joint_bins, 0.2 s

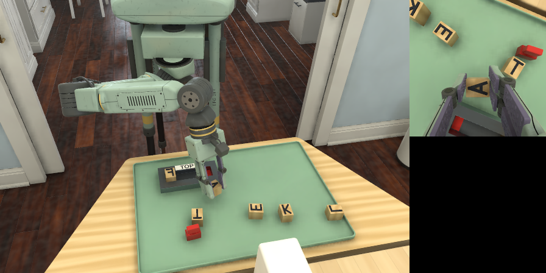R joints 49 105 -66 118 -78 87 39, 665 139 75, 29 20 -94, 57 -82 1, 35. Torso joints 565. Base. Camera 1259 126 750, -76 -2 -65, -2 100 0

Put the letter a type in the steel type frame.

142 102 144 134 145 142 46 2 128 128 128 128
